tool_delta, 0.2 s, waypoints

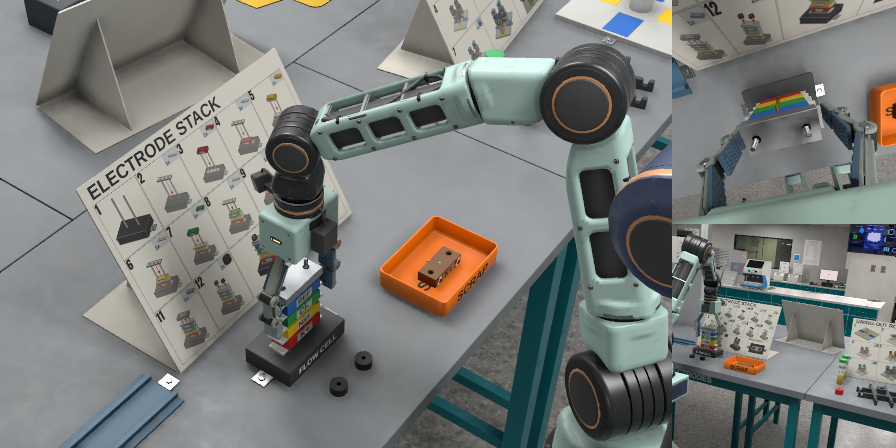R -40 1085 1052, 0 100 0, 59 0 81, 108. Base. Camera 1182, 1 67 75, 100 -1 0

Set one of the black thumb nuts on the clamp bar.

R466496472500500500500 B500500500
